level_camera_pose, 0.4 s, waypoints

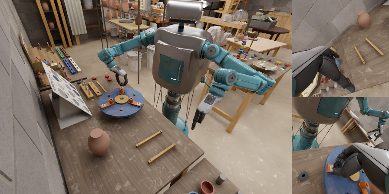R -151 568 889, 0 100 0, 92 1 -39, 22, tips 15 26 124, 24 62 126, 7 64 125. L 262 494 474, 0 100 1, 65 0 76, 72, tips 15 12 123, 16 -106 124, 6 -44 74. Base. Camera 706, 2 61 79, 100 -3 0
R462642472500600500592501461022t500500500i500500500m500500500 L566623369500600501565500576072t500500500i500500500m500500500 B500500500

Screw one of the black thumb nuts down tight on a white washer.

R462644472500600500592501461007t502514496i498492498m500494498 Lt500499501i500501500m500500501
